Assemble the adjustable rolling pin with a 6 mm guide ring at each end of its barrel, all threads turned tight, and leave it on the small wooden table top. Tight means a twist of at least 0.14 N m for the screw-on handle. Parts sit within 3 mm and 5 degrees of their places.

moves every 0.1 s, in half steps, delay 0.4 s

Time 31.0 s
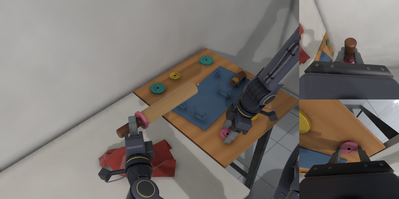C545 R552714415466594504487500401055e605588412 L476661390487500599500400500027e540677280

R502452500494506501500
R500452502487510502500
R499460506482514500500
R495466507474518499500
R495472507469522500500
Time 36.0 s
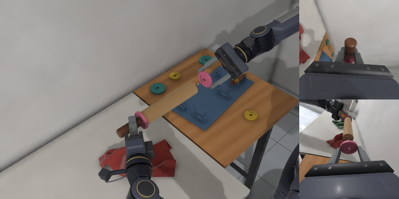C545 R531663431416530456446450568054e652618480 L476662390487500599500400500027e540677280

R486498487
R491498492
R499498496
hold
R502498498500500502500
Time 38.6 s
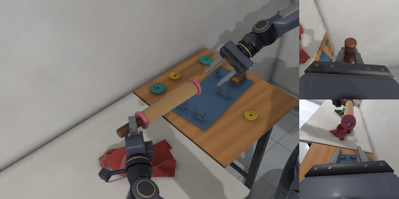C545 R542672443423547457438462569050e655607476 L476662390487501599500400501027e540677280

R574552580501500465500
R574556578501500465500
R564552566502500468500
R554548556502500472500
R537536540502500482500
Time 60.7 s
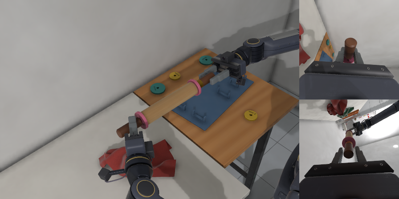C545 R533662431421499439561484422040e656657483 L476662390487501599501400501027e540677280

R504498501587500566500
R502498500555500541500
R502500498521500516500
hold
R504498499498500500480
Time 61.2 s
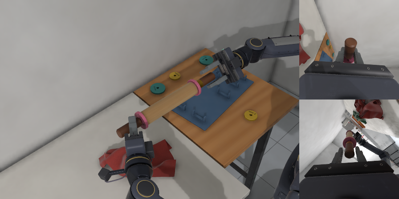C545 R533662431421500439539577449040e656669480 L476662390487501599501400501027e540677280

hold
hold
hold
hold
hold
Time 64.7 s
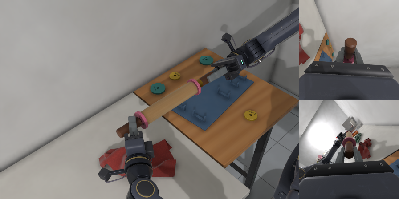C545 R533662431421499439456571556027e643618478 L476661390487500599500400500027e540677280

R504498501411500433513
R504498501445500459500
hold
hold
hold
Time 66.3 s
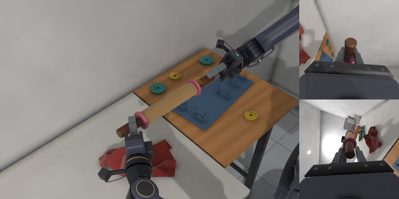C545 R533662431421499438477593528040e641616476 L476662390487501599501400501027e540677280

R504500501592500571500
R502500500592502571500
R502498498594502572500
R504498499590500569500
R504498499592500571500
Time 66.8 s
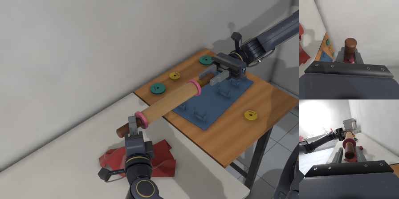C545 R533662431421499439439504579040e646623480 L476662390487501599501400501027e540677280

R502498500590500569500
R502498500592502571500
R504498499592502571500
R504498499592502571500
R504498499590500569500
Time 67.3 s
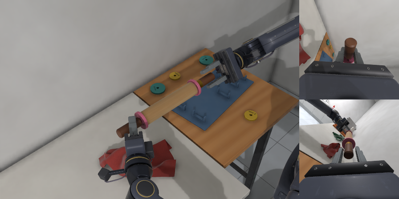C545 R533662431421499439467416543040e650633483 L476662390487501599501400501027e540677280

R502498500592500569500
R502498500592502569500
R504498499590502569500
R504498499590500571500
R502500500590500569500
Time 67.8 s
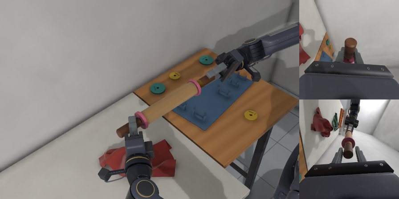C545 R533662431421499439528411465040e654646484 L476662390487501599501400501027e540677280

R502500500592502569500
R504498499592502571500
R504498499592502571500
R502498498592500569500
R502498500587500566500
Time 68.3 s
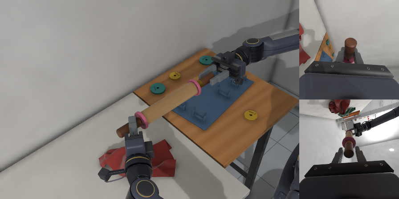C545 R533662431421499438562494421040e656658483 L476662390487501599501400501027e540677280

R502498500553502541500
R504500499519502516500
R504498499504500503500
R504498501500500500480
hold
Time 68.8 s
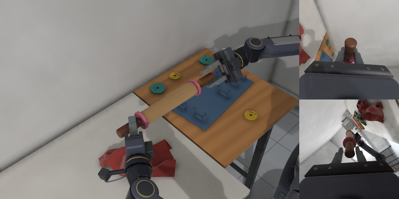C545 R533662431421500438534583456040e656669480 L476662390487501599501400501027e540677280

R502498498
hold
hold
hold
R502498498493500496492
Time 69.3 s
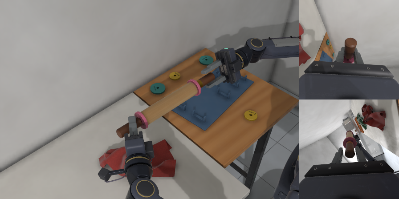C545 R533662431421499439528589463038e656671480 L476662390487501599501400501027e540677280

R502498498463498472500
R502498498429498447500
R502498498413498434500
R502496498410498431500
R502496498408500431500 L504496501
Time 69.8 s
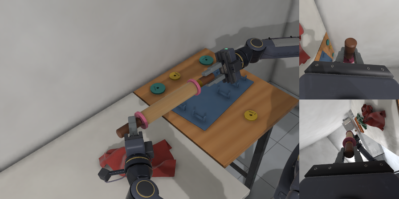C545 R533662431421499439529588461027e656671480 L476661390487501599500400501027e540677280

R502498498408500431500
R502498498408500431500
R502498500408498431500
R502498500408498431500
R502498498410498431500
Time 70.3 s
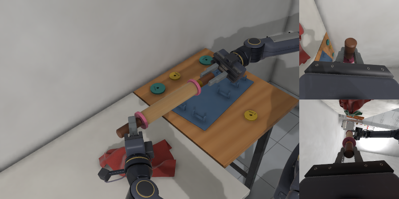C545 R533662431421500439559525424027e656660483 L476661390487501599500400501027e540677280

R503498496408500429500
R502498498408500431500
R502498498408498431500
R502498500410498431500
R502496498408498431500
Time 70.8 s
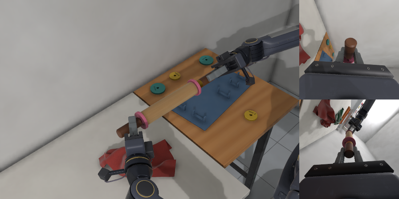C545 R533662431421499439539422451027e655649484 L476662390488501599500400501027e540677280

R502498498408500431500
R502498498408500431500
R502498498408500431500
R502496498408498431500
R502496498410498431500
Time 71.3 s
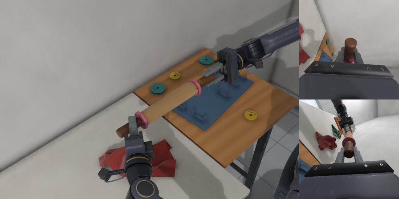C545 R533662431421500439484403521027e651637483 L476661390488501599500400501027e540677280

R502498500408500431500
R502498498408500429500
R502498500408500431500
R502498500408500431500
R502498500408500429500
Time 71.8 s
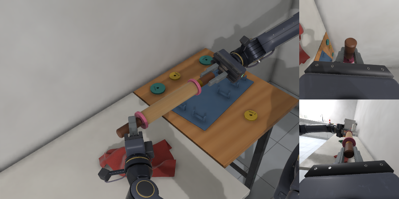C545 R533662431421499438439484578027e647625481 L476661390487500599500400500027e540677280

R502498498410498431500
R504498499408500431500
R504498499408500431500
R502498500406498428500
R502498500413498434513
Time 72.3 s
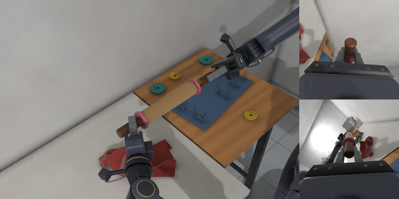C545 R533662431421499439456570556027e642617477 L476662390487500599500400500027e540677280

R502498498445500459500
R504498499478500486500
hold
hold
R502498498500500500500
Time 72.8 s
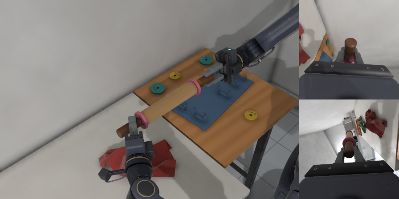C545 R533662431421500439520594474027e638611473 L476662390487501599500400501027e540677280

hold
hold
hold
R504498501537500528500
R504498501574502558500
R504498501592502571500
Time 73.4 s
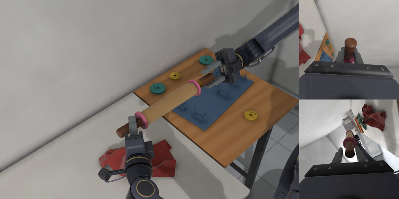C545 R533662431421499439527590465040e638611473 L476662390487501599501400501027e540677280

R504500499592500571500
R502498498590500569500
R502498500590502569500
R504498499592502571500
R504498499592500571500e517532516
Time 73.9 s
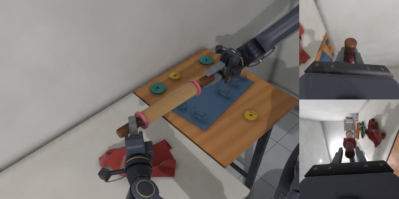C545 R533662431421499439495600505040e640613475 L476662390487501599501400501027e540677280

R502498498592500571500
R502498500592502571500
R504498501590502569500
R504498501592500571500
R504498501594500572500
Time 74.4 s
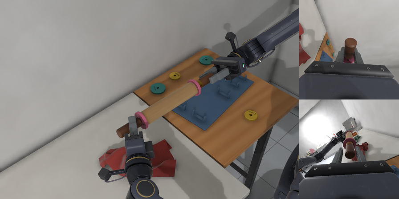C545 R533662431421499439442534574040e644619478 L476662390487501599501400501027e540677280

R502498498594502572500
R502498498590502569500
R504498501590500569500
R504498501592500569500
R502498498590500569500
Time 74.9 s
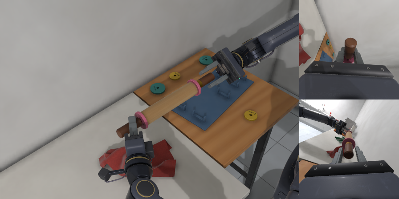C545 R533662431421499439453436561040e648628482 L476662390487501599501400501027e540677280

R502500498592502571500
R504498499592500571500
R504498501590500569500
R502498500592502571500
R502498500590502571500
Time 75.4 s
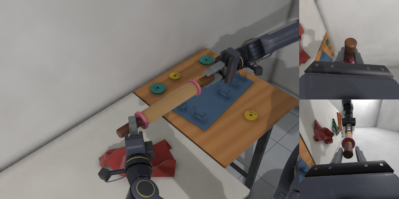C545 R533662431421499439510401487040e652639484 L476662390487501599501400501027e540677280

R504498499592500569500
R504498501592502569500
R502498498592502571500
R502498498590500569500
R504498499588500568500
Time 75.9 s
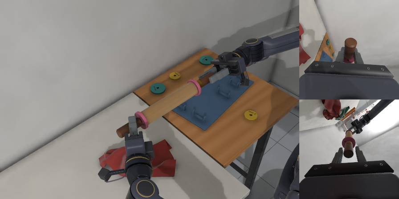C545 R533662431421499439558464426040e655652484 L476662390487501599501400501027e540677280

R504498499590502569500
R504498499587502566500
R502498500553500541500
R502500500519500516500
hold
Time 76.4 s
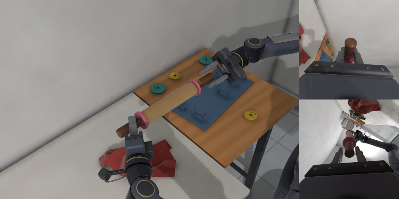C545 R533662431421499438552554433040e656664482 L476662390487501599501400501027e540677280

R504498499500500500460
hold
hold
hold
hold
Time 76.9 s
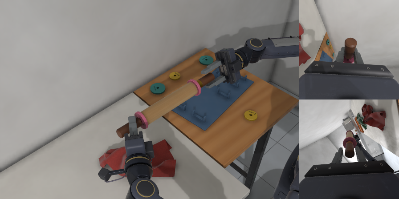C545 R533662431421499439528589463040e656670480 L476662390487501599501400501027e540677280

hold
R502498500493500495500
R502496498463500472500
R502498498429500447500
R502498498411500433500
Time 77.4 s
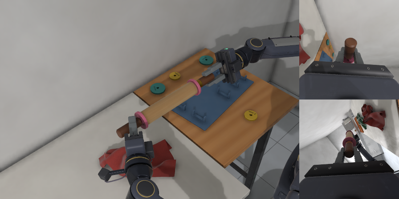C545 R533662431421499439528589463027e656670480 L476662390487501599500400501027e540677280

R502498500408498431500
R502496500408498431500
R502496498408500431500
R502498498410500431500
R502498500410500431500
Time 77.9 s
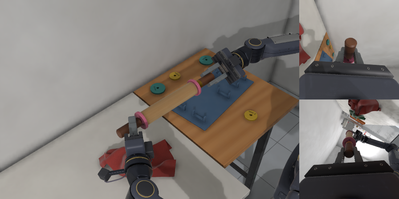C545 R533662431421499439552553433027e656664482 L476662390487501599500400501027e540677280

R502498500410498431500
R502498498408500431500e487448502
R502498498408500431500
R504498499410498431500
R502498498410498431500
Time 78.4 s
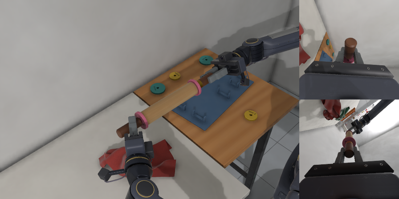C545 R533662431421499439551445434027e655653484 L476662390488501599500400501027e540677280

R502496498410498431500
R502496498408498431500
R502498498408500431500
R502498498408500431500
R504498499409500433500
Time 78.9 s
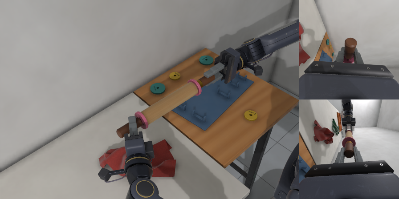C545 R533662431421500439503400497027e652639484 L476662390488501599500400501027e541677280

R502498500408500431500
R502496500408500431500
R502496500408500431500
R502498498408500431500
R502498498408500431500
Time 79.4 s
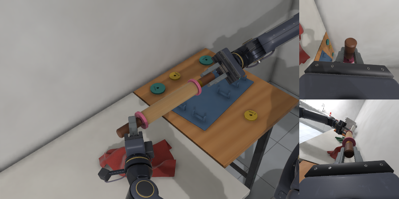C545 R533662431421500439449446567027e648628482 L476661390488500599500400500027e540677280

R502498500408500431500
R504498501406500428500
R504498501410498431500
R502498498410500431500
R502498498410500431500
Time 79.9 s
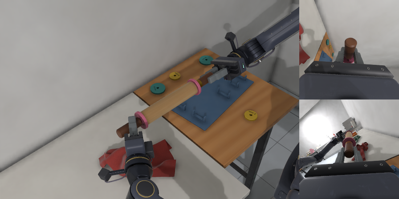C545 R533662431421499439448555566027e643618478 L476662390487500599500400500027e541677280

R504498499408500431500
R504498499411498433500
R504498501443498458500
R502498500477500483500
hold
